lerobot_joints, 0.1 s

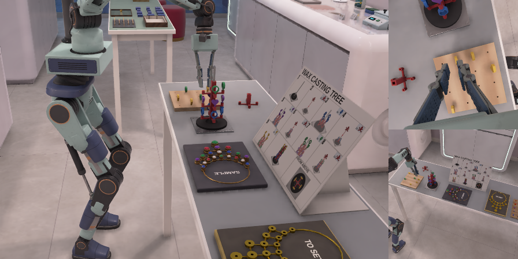R joints 58 55 68 103 -74 71 116, 529 -176 105, 6 -28 -96, -98 -20 0, 20. Torso joints 387. Base. Camera 516 -1766 658, -1 90 -43, 100 3 3
{"j1.pos": 57.8, "j2.pos": 55.3, "j3.pos": 68.1, "j4.pos": 102.8, "j5.pos": -73.8, "j6.pos": 70.9, "j7.pos": 115.5, "grip.pos": 15, "t1.pos": 386.6, "forward.pos": 0.0, "left.pos": 0.0, "turn_left.pos": 0.0}

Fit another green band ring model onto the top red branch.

{"j1.pos": 55.4, "j2.pos": 56.1, "j3.pos": 66.9, "j4.pos": 107.0, "j5.pos": -75.5, "j6.pos": 69.2, "j7.pos": 121.8, "grip.pos": 15, "t1.pos": 386.6, "forward.pos": 0.0, "left.pos": 0.1, "turn_left.pos": 0.0}
